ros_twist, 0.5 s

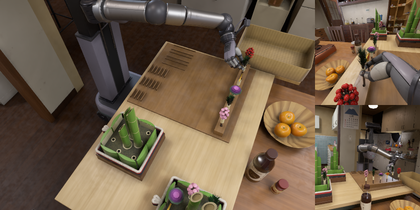R 709 -73 116, 79 -7 -61, -10 -100 -2, 0, tips 12 30 104, 13 50 106, 5 37 57, -8 34 51. Base. Camera 733 -823 851, -29 48 -83, 89 46 -4

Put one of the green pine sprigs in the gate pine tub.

twist: {linear: {x: -0.113, y: -0.180, z: 0.060}, angular: {x: -0.01, y: 0.02, z: -0.32}}
gripper: {position: 0.000}
thumb: {thumb_x: 0.000, thumb_y: 0.000, thumb_z: 0.000}
index: {index_x: 0.000, index_y: 0.000, index_z: 0.000}
middle: {middle_x: 0.000, middle_y: 0.002, middle_z: -0.007}
ring: {ring_x: 0.000, ring_y: 0.002, ring_z: -0.006}
cmd_vel: {linear: {x: 0.000, y: 0.000}, angular: {z: 0.000}}
